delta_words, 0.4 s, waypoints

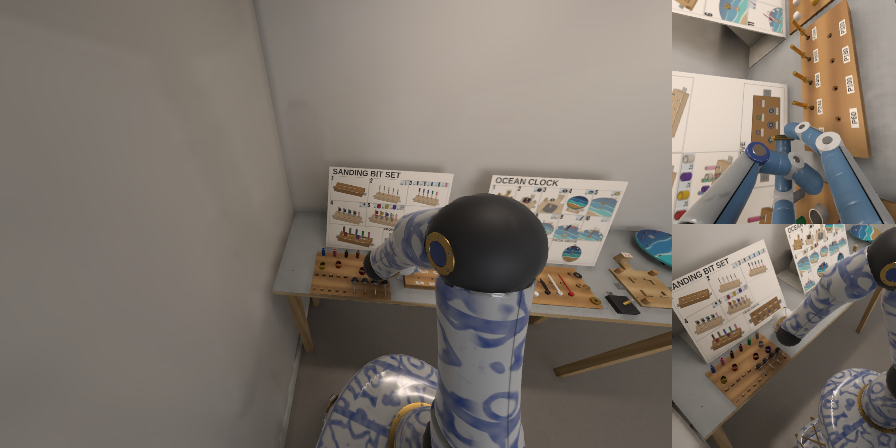R 256 598 426, 62 59 52, -45 81 -38, 15, tips 0 27 99, 9 4 148, -9 4 148. Base. Camera 1541, 0 72 69, 100 0 0

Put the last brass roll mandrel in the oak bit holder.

R down 6 tipaway 0 close 15t500499501i493498497m507499497 B500500500
